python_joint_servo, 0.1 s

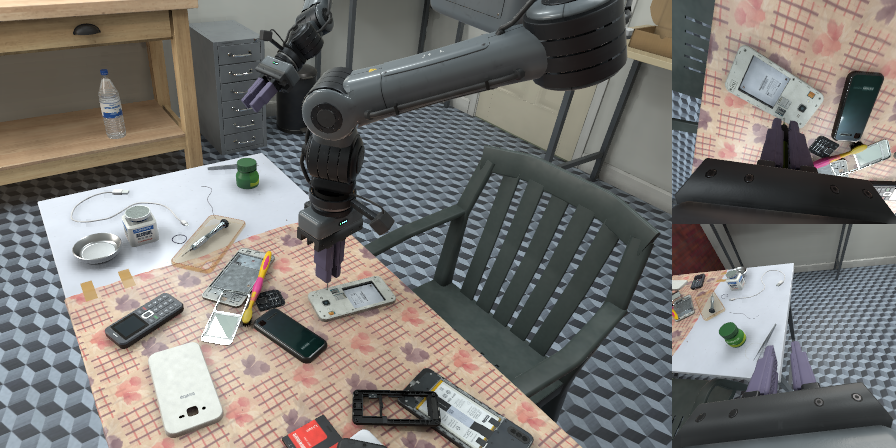R joints 57 77 -107 126 16 -31 -111, 454 -264 120, 77 28 -58, 35 -94 0, 22. L joints 80 45 -105 87 -67 -6 61, 500 298 49, 0 0 -100, 94 34 0, 10. Torso joints 409. Base. Camera 782 882 579, -37 -74 -56, -91 41 5
right.servo_j([0.997, 1.351, -1.876, 2.200, 0.277, -0.540, -1.932])
right.gripper.move(0.022)
left.servo_j([1.389, 0.783, -1.828, 1.512, -1.175, -0.102, 1.066])
left.gripper.move(0.010)
torso.move(0.409)
base.move(0.000, 0.000, 0.000)

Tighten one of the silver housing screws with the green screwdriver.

right.servo_j([0.998, 1.354, -1.875, 2.203, 0.276, -0.540, -1.931])
left.servo_j([1.432, 0.774, -1.903, 1.524, -1.136, -0.075, 0.586])
left.gripper.move(0.000)
